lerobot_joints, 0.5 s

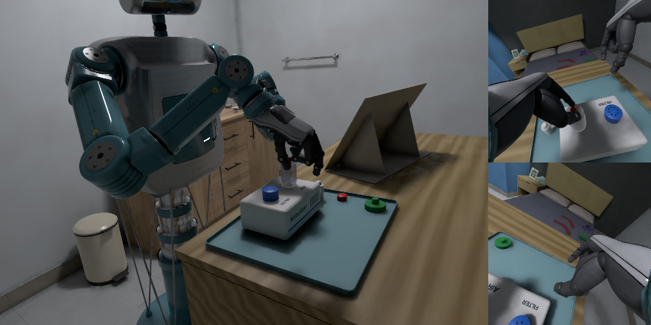R joints 54 30 -41 113 32 -94 63, 537 -134 185, 3 24 -97, 99 -16 0, 35, tips 15 13 124, 15 81 125, 7 44 74. L joints 41 15 -48 125 14 -95 77, 449 -5 161, 6 -46 -88, -99 -13 0, 7, tips 15 -31 124, 16 -60 126, 7 -45 63. Torso joints 322. Base. Camera 783 -711 406, -53 79 -31, 84 53 -8
{"right_j1.pos": 54.2, "right_j2.pos": 29.6, "right_j3.pos": -41.3, "right_j4.pos": 112.5, "right_j5.pos": 32.2, "right_j6.pos": -93.9, "right_j7.pos": 62.8, "right_grip.pos": 36, "right_thumb_x.pos": 15.1, "right_thumb_y.pos": 12.6, "right_thumb_z.pos": 124.2, "right_index_x.pos": 14.6, "right_index_y.pos": 80.8, "right_index_z.pos": 125.0, "right_middle_x.pos": 6.6, "right_middle_y.pos": 44.0, "right_middle_z.pos": 73.7, "left_j1.pos": 40.7, "left_j2.pos": 14.9, "left_j3.pos": -48.4, "left_j4.pos": 124.6, "left_j5.pos": 14.2, "left_j6.pos": -94.5, "left_j7.pos": 76.7, "left_grip.pos": 7, "left_thumb_x.pos": 14.9, "left_thumb_y.pos": -30.6, "left_thumb_z.pos": 124.1, "left_index_x.pos": 15.6, "left_index_y.pos": -60.4, "left_index_z.pos": 125.7, "left_middle_x.pos": 6.5, "left_middle_y.pos": -44.9, "left_middle_z.pos": 62.7, "t1.pos": 322.2, "forward.pos": 0.0, "left.pos": 0.0, "turn_left.pos": 0.0}

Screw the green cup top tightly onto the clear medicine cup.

{"right_j1.pos": 54.2, "right_j2.pos": 29.7, "right_j3.pos": -41.2, "right_j4.pos": 112.4, "right_j5.pos": 32.3, "right_j6.pos": -93.8, "right_j7.pos": 62.7, "right_grip.pos": 36, "right_thumb_x.pos": 15.0, "right_thumb_y.pos": 12.8, "right_thumb_z.pos": 124.3, "right_index_x.pos": 14.5, "right_index_y.pos": 81.2, "right_index_z.pos": 125.0, "right_middle_x.pos": 6.6, "right_middle_y.pos": 44.1, "right_middle_z.pos": 73.5, "left_j1.pos": 40.9, "left_j2.pos": 14.8, "left_j3.pos": -48.4, "left_j4.pos": 124.7, "left_j5.pos": 14.3, "left_j6.pos": -94.7, "left_j7.pos": 76.6, "left_grip.pos": 17, "left_thumb_x.pos": 14.8, "left_thumb_y.pos": -23.8, "left_thumb_z.pos": 124.1, "left_index_x.pos": 15.0, "left_index_y.pos": -69.1, "left_index_z.pos": 124.9, "left_middle_x.pos": 6.6, "left_middle_y.pos": -44.6, "left_middle_z.pos": 71.4, "t1.pos": 322.2, "forward.pos": 0.0, "left.pos": 0.1, "turn_left.pos": 0.0}
